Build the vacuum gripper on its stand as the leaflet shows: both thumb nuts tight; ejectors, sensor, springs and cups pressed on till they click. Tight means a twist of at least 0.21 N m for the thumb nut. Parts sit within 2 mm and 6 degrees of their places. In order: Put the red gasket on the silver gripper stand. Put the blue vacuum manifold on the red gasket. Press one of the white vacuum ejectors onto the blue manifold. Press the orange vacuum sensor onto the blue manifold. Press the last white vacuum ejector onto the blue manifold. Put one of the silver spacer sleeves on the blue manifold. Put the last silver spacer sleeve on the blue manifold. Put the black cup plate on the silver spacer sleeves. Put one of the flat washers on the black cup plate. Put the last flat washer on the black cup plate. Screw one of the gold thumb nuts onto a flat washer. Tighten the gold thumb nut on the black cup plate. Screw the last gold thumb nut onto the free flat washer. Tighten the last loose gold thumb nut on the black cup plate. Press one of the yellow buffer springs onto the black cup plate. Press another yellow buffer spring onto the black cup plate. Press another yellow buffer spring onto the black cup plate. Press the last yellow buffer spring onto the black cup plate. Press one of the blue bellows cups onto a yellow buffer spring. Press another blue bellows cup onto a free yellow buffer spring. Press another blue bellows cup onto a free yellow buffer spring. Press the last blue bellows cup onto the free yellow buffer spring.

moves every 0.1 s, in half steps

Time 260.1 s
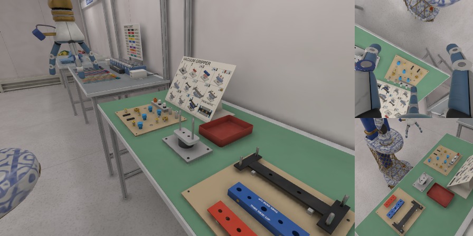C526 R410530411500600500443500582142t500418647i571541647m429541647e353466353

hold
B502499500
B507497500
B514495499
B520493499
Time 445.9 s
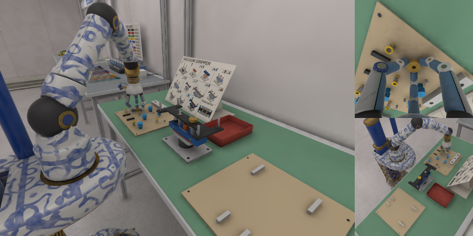C526 R438598486500600500578500563026t500479647i518511647m481511647e437491417

Rt500499500i499499500m505497500
Rt500503499i495497498m504498498
Rt500508497i490494495m509495495
R501488498t500510496i489494494m509495495
R501472498500496500500
R501444496500482500500
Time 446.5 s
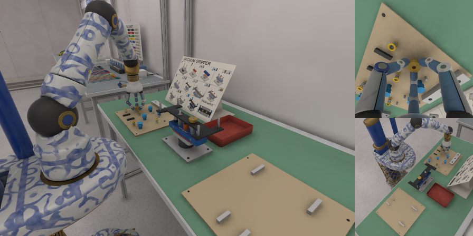C526 R438594485500600500576500565024t500480647i517510647m482510647e437490416

R504420493500466500500i490494495m510495495
R516398479500448500500i489493494m511494494
R528388466500434500500t500510496i487492494m512493494e515460438
R541392449498428501500t500511495i486492493m513493493
R553406433498428501500
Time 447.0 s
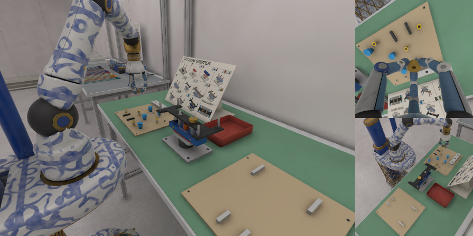C526 R445567477500600501530499595023t500480646i517510647m483510646e439480401

R563426420498428501500
R570444409498426499500
R576462402498426501500
R577476398498428501500
R579488397498428499500
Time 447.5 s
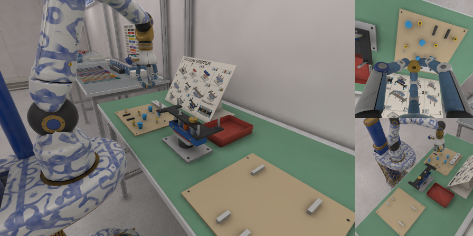C526 R465555452500600501463499593023t500480646i517510647m483510646e437471380

R582494396498426499500
R582498396498426499500
R581500397498428499500
R579500397498428499500
R579502399498430499500
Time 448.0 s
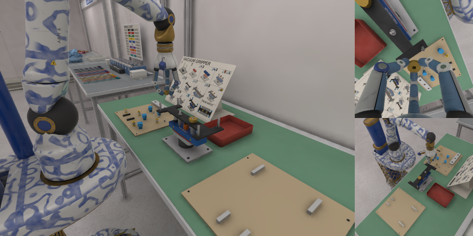C526 R487555424500600501413499549023t500480646i517510647m483510646e432468369

R570504409498438499500
R557506426498448499500
R535512454498470499500
R519516476498490499500
R506512491
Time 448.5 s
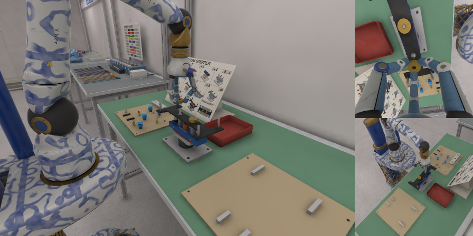C526 R498557410499600500402499519023t500480646i517509647m483510646e436468366

hold
hold
Ri485493493m512491494
hold
hold
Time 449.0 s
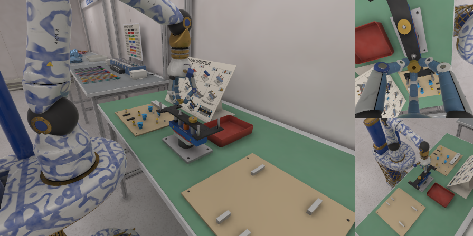C526 R498558410500600500402500520023t500480646i516510646m482509646e436468366

hold
R500500500i487492493m514493493
R500506500
R501510498499500498500
R501510498497500497500
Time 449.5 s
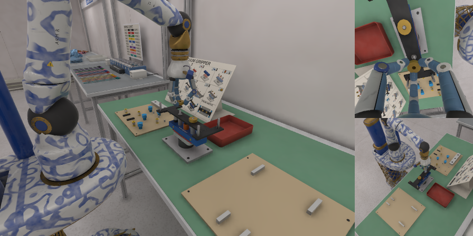C526 R498559410501600499402501520023t500480646i516510646m482510646e436468366

R500508500
R500508500
R501510498498500499500
R501510498
R500510500
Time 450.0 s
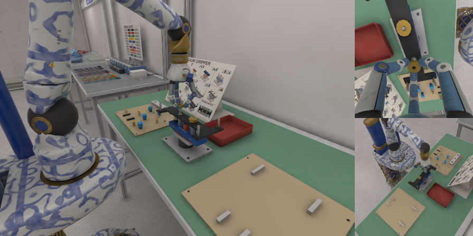C526 R499562410501600497402502520023t500480646i516510646m482510646e437469366

R500508500
R500508500
R500510500
R500510500
R500510500
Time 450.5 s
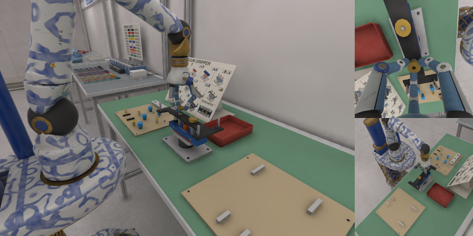C526 R499565410501600497402502520023t500481646i516510646m482510646e438469366

R500510500
R500510500
R500510500
R500510500
R500506500
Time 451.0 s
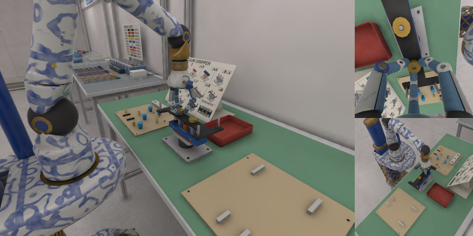C526 R498567410501600498402502520023t500481646i516510646m482510646e440469367

R501502498
hold
hold
R501502498500526500500
R500502500501556498500t500509496i488493494m513493494
R500500500501584498500i488494494m512492494
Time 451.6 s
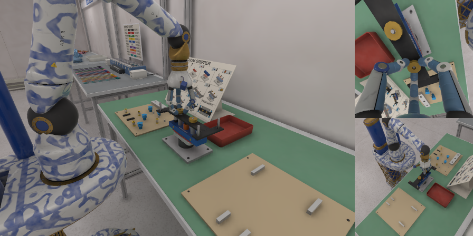C526 R498568410501600498411502546023t500481646i517509646m483511646e439469367

R501500498501604496500i487495494
R501502498501612496500t500508497m511492495
R500500500501614496500i487496495
R502500501501616498500
R502500499501616498500
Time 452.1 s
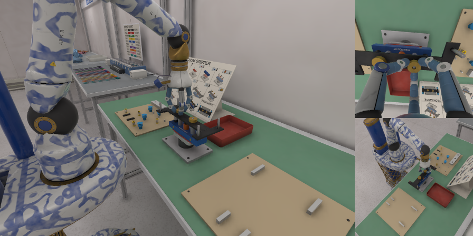C526 R498568410501600497497503600023t500481646i517509647m483511646e438469369

R502502499501614496500
R502502499501614496500
R502500499501614496500i486496494m509491495
R502500499501614496500
R502500499501614496500
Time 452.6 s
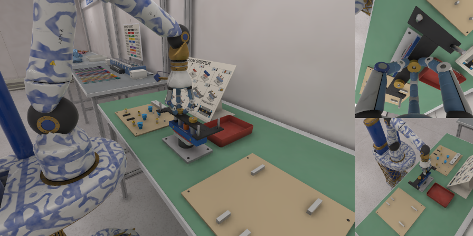C526 R498568410501600497587500550023t500480646i517509647m483510646e437469371

R502500499501614496500
R503500497501616496500
R503500497501616496500
R503500497501614496500
R501500496501614496500
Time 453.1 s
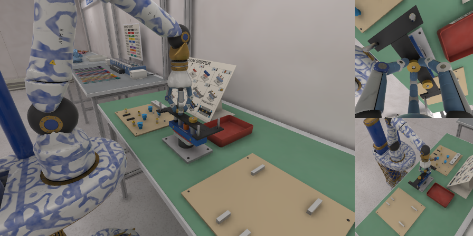C526 R498568410501600498585498447023t500480647i517509647m482509646e436469372

R501500496501614496500i487498495
R501500496501614496500
R501500496501616496500
R501500498501612496500t500507497i490498496m508495496
R501500498501598498500t500502499i497499499m503498499
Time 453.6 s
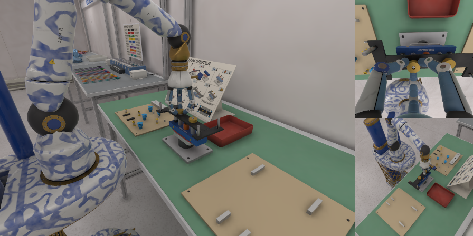C526 R499568410501600498496498400024t500480646i516509647m482509647e435469373

R499500498501580498500t500499500i501500500m500501500
R499500498499546498500t500499500i502501500m499500500
R500500500498516499500t500498500i502502500m499501500
Rt500498500i502502500m498501500
Rt500495500i505504500m495503500
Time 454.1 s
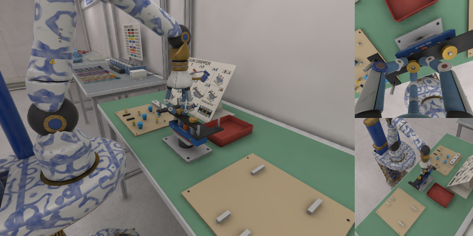C526 R499568410501600497467498406030t500476647i520511647m480511647e435469374

Rt500494500i506504500m495503500
R500500500504478501500m496503500
R500500500505446503500e504500486
R501498498503420503500
R501498498501402502500
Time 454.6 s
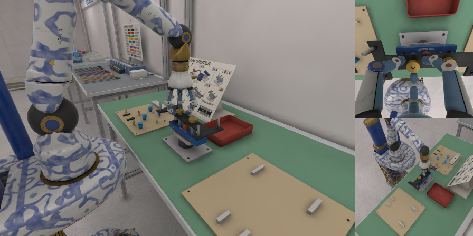C526 R499568410500600500512500401042t500471647i525514647m475514647e436469372

R499500502502392501500
R500500500502390501500
R500500500500390500500
R500500500500390500500
R500500500500390500500
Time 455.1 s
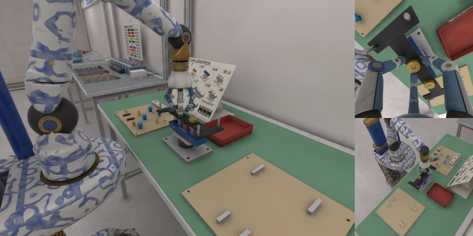C526 R498568410500600500591500460042t500471647i525514647m475514647e436469371

R500500500500390500500
R500500500499390502500
R498500499499390502500
R500500500500390500500
R500500500500390500500
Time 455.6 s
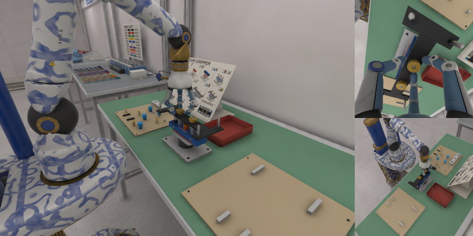C526 R498568410501600500581500559042t500471647i525514647m475514647e437469370

R500500500499392502500
R499500502499392502500
R500500500502390501500
R500500500502390501500
R500498500500390500500
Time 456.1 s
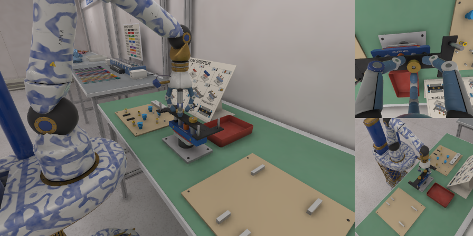C526 R498568410500600500491500600042t500471647i525514647m475514647e438469369

R500500500500390500500t500502500i498499500m501499500e507500489
R500500500500390500500t500505500i495497500m505497500
R500500500500390500500t500505500
R500500500500390500500t500505500i495497500m505497500
R500500500500392500500t500505500i495497500m505497500
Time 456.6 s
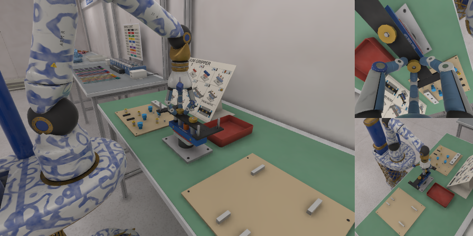C526 R498568410500600500410500543030t500477647i520511647m480511647e439469367

R500500500500406500500t500505500i495497500m505497500
R500500500500428500500t500505500i499500500m505497500
R500498500500474500500t500503499i497498499m503499499
R498500499500526500500t500505497i492495496m508498496
R498500499500570500500t500507496i489493494m511496494
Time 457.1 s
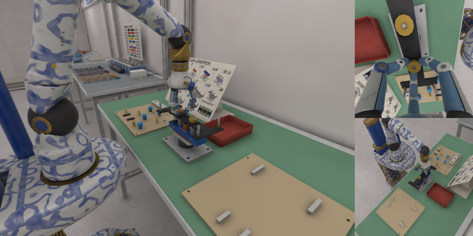C526 R498568410500600500402500520024t500479647i518509647m483509647e440470366

R498498499500598500500m510496495
R500498500500610500500t500508496i489495495m510495495
R500498500500612500500t500509496i488495495m511495495
R500498500500612500500
R498498499500612500500
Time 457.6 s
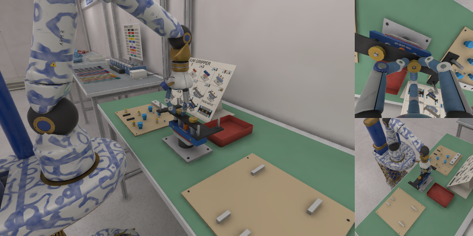C526 R498568410500600500467500594024t500480646i518509647m483509646e439469368

R498498499500612500500i487495494m511494495
R499498502498614499500
R499498502498612499500
R500498500500612500500
R500498500500614500500
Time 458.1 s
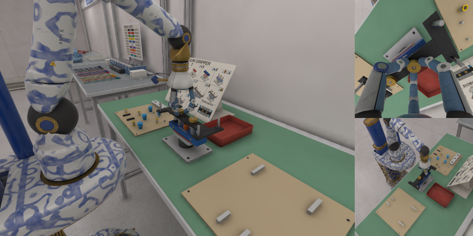C526 R498568410500600500566500575024t500480646i518509647m483509647e438469370

R499498502500614500500
R499498502501612498500
R500498500501612498500
R500498500500612500500
R500498500500612500500
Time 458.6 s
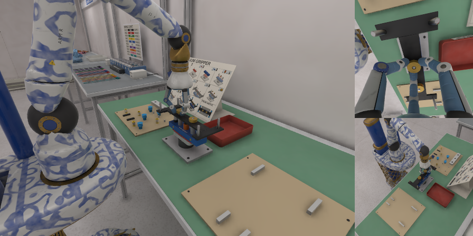C526 R498568410500600500598500479024t500480646i517509647m483509647e437469371

R500498500500612500500
R500498500500614500500
R500498500500614500500
R500498500500612500500
R500498500500612500500
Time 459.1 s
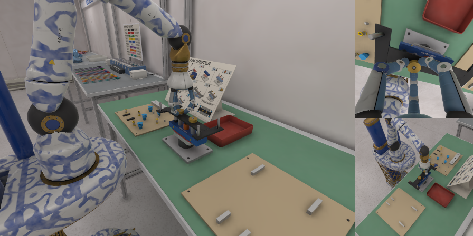C526 R498568410500600500529500404024t500480646i517509647m483509647e436469373

R500498500498612499500t500508497i489496495m510494495
R500498500498602499500t500504499i495498498m505497498
R500498500500586500500t500499500i501500500m500501500
R500498500500556500500i501500500m499501500
R500498500500522500500t500498500i501501500m498500500
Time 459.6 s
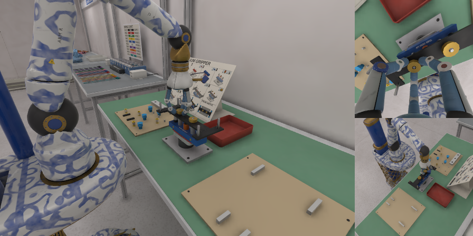C526 R498568410500600500456500410027t500478646i520509647m482511647e435469374

Rt500498500i501502500m498500500
Rt500496500i502503500m497501500
Rt500494500i505504500m494504500
hold
hold
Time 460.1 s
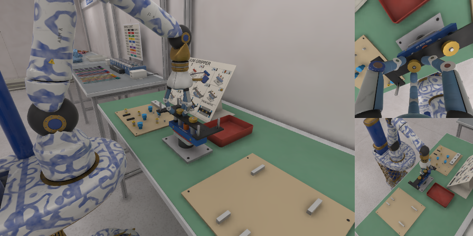C526 R498568410500600500456500410040t500472647i524514647m476514647e435469374

R501502498
hold
hold
R500500500500470500500
R500498500500436500500
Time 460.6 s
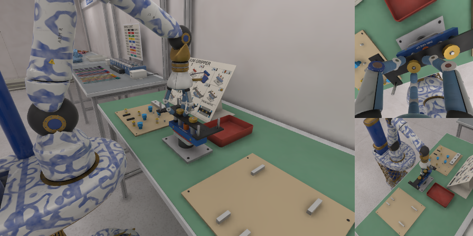C526 R498568410500600500470500405042t500471647i525514647m475514647e435469374

R500498500500410500500e505500489
R500500500500396500500
R500500500500390500500
R500500500502388501500
R500500500502388501500
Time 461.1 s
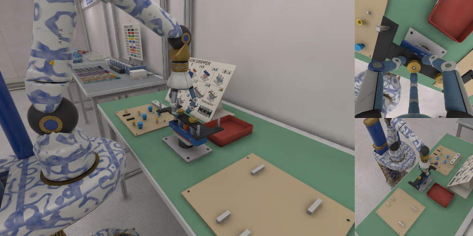C526 R498568410500600500564500423042t500471647i525514647m475515647e436469372

R501500498500388500500
R500500500500390500500
R500500500500390500500
R500500500500388500500
R500498500499388502500
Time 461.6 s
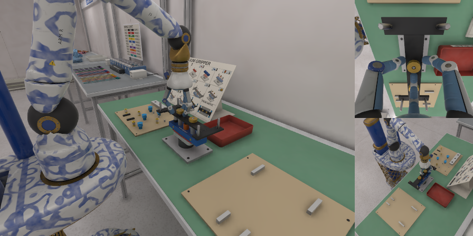C526 R498568410500600500598500517042t500471647i525514647m475515647e437469371

R500498500499388502500
R500500500500388500500
R500500500500388500500
R500500500500388500500
R500500500500390500500
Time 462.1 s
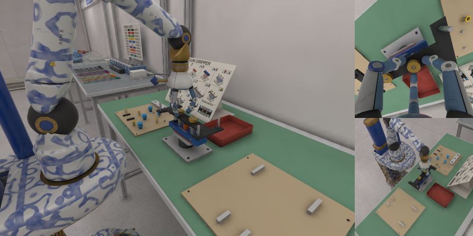C526 R498568410500600500533500594042t500471647i525514647m475515647e438469369

R500500500499390502500
R500500500499388502500
R501500498500388500500t500503500i496498499m504498499
R500500500502388501500t500505500i494497499m506497499e506500487
R500500500500388500500t500505500
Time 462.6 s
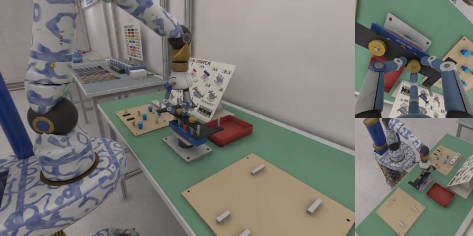C526 R498568410500600500434500575033t500475647i521512646m479513646e439469367

R501500498500390500500t500505500i496498500m504497500
R498500499500394500500t500505500i496498500m504498500
R500500500500410500500t500505500i496498500m504498500
R500500500500436500500t500501500i496498500m500501500
R500498500500488500500t500502499i498498499m503499499
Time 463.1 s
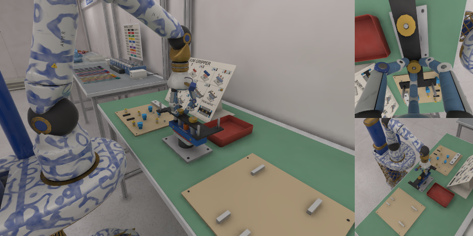C526 R498568410500600500400500508026t500479647i517511647m480510647e440470366

R500498500500540500500t500505498i494495497m508497497
R500500500500580500500t500509496i491494495m512494495
R500500500500604500500i490495495
R500498500500612500500t500509496i489495494m510493494
R500498500500612500500
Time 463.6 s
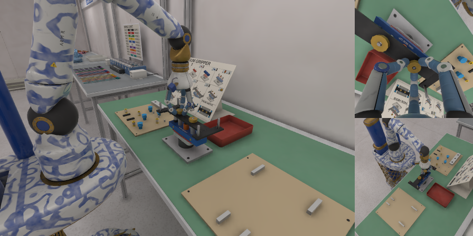C526 R498568410500600500440500580024t500480646i518509646m483511646e439469367

R500498500500612500500i488495495m510493495
R500498500500612500500
R499498502500614500500
R499498502500614500500
R500498500498612499500
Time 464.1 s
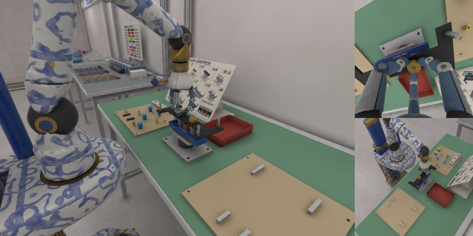C526 R498568410500600500541500591024t500480647i517509646m483510646e438469369

R500498500498612499500
R500498500500612500500
R500498500500614500500
R500498500500612500500
R500498500501612498500
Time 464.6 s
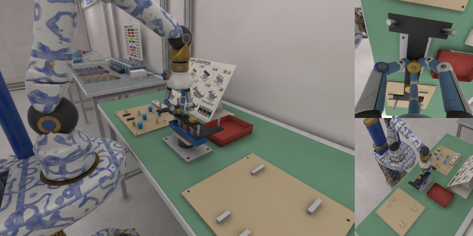C526 R498568410500600500600500509024t500480647i517509646m483510646e437469371

R500498500501612498500
R500498500500614500500
R502498501500614500500i488496494m510493495
R500498500500612500500
R501498498500612500500
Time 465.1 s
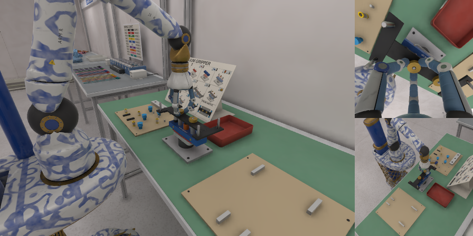C526 R498569410500600501557500418024t500480646i517510646m482510646e436469372

R501498498498612499500
R500498500498614499500
R500498500500610500500t500507497i491496496m508496496
R500498500500598500500t500502499i497499499m503498499
R500498500500580500500t500499500i501500500m499500500
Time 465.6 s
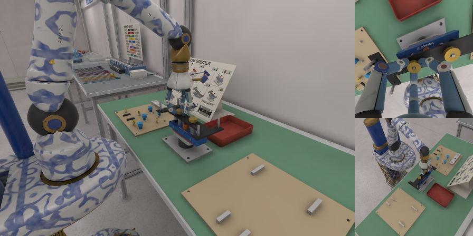C526 R498569410500600500462500407025t500480647i518510646m482510647e436469374

R498498499500546500500t500499500i501501500m499500500
Rt500498500i501501500m498500500
Rt500498500i501501500m498501500
Rt500494500i504503500m495503500
Rt500494500i505504500m495504500
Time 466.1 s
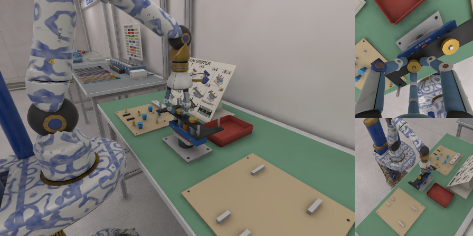C526 R498568410500600500451500413034t500474647i521512647m478512647e435469374

R500500500500482500500i505503500
R500500500500452500500
R501500498500424500500
R501500498500402500500
R500500500500390500500e507500489
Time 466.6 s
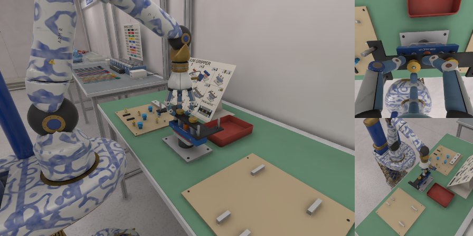C526 R498568410500600500512500401042t500471647i525515647m475514647e435469373

R500500500500388500500
R502500501500388500500
R499500502502386501500
R500500500502388501500
R501498498500388500500
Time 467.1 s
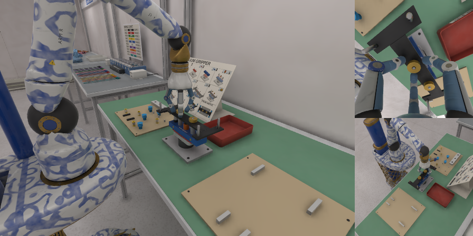C526 R498569410500600500593500462042t500471647i525515647m475514647e437469371

R500498500500388500500
R500500500500388500500
R500500500500386500500
R500500500499386502500
R500500500499388502500
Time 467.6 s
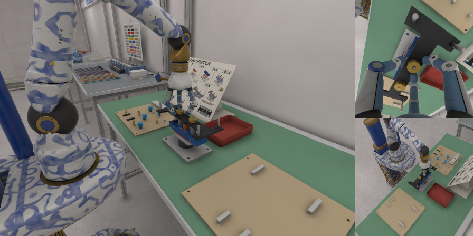C526 R498568410500600500578500563042t500471647i525515647m475514647e437469370

R500500500500388500500
R500500500500388500500
R500500500500388500500
R501500498500386500500
R500500500500386500500
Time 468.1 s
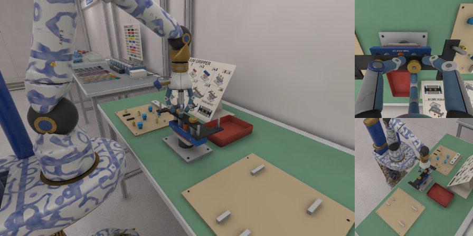C526 R498569410500600500482500598042t500471647i525515647m475514647e438469369

R500500500500388500500t500505500i495497500m505497500
R500500500499388502500e509502488
R500500500499388502500t500505500m505497500
R500498500500388500500t500505500i495497500m505497500
R500498500500398500500t500505500i495497500m505497500
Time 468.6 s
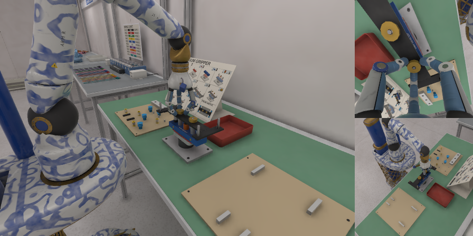C526 R498568410500600500406500534028t500478647i519511647m481511647e440470366

R500500500500420500500t500505500i495497500m505497500
Rt500501499i499499499m503500499
R498500499502514501500t500504498i495496497m508498497
R501500498500562500500t500507497i490493495m512495495
R501500498500594500500t500509496i488493494m513494493
